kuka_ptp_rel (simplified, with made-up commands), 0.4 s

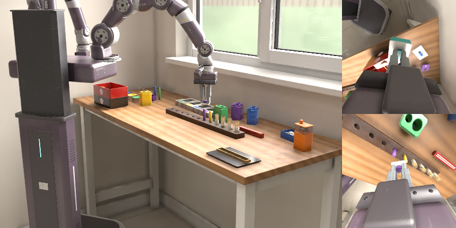R joints 78 38 32 76 0 34 -85, 151 -620 942, 0 0 -100, 12 -99 0, 16. L joints -10 19 31 109 0 22 120, 383 132 987, 0 0 -100, 94 35 0, 11. Torso joints 798. Base. Camera -1670 -1185 1371, 90 36 -25, 37 -93 -1

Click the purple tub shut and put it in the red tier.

R: PTP_REL {A1 0.00, A2 -0.27, A3 -0.05, A4 0.16, A5 -0.02, A6 0.19, A7 0.26}
R: GRIP(0.0)
L: PTP_REL {A1 -1.43, A2 0.15, A3 -0.18, A4 -0.32, A5 -0.16, A6 0.40, A7 -0.17}
L: GRIP(0.0)
